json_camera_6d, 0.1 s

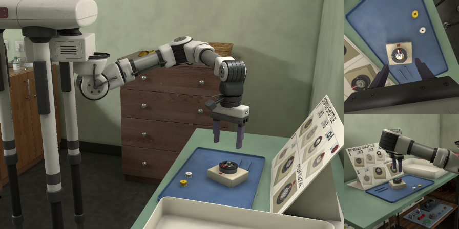R 174 85 1174, -2 96 29, -79 -19 58, 69. Base. Camera 558, 2 -95 -30
{"arm": {"position": [0.174, 0.085, 1.174], "rotation": [-0.615, 0.219, -0.757, -0.788, -0.195, 0.584], "gripper": 0.069}, "base": [0.000, 0.000, 0.000]}

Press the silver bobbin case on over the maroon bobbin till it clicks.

{"arm": {"position": [0.157, 0.055, 1.174], "rotation": [-0.616, 0.217, -0.757, -0.787, -0.198, 0.584], "gripper": 0.080}, "base": [0.000, 0.000, 0.000]}
